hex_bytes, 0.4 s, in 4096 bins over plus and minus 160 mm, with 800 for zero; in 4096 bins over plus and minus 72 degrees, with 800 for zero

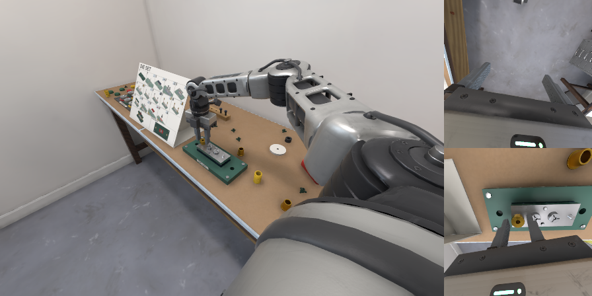R -78 408 541, 0 100 0, 84 0 -54, 36. L -424 123 66, 0 100 0, -70 0 -72, 110. Base. Head -46 40. Camera 1266, 0 64 76, 100 0 0

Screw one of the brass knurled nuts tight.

7FF8028037FE8012A7AC8800800800800800800000800800800800800
